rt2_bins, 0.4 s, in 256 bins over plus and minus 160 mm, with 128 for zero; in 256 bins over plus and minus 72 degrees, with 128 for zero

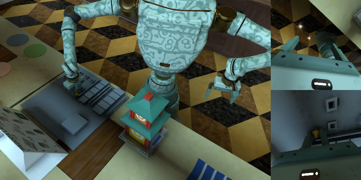R 360 -481 30, 1 -1 -100, -91 41 -1, 27. L 348 296 218, -1 -1 -100, 0 -100 1, 110. Base. Camera 1108 12 1009, -66 -12 -74, -23 97 5

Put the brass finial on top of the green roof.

0 128 128 140 128 128 128 255 128 128 128 128 128 128 0 128 128 128
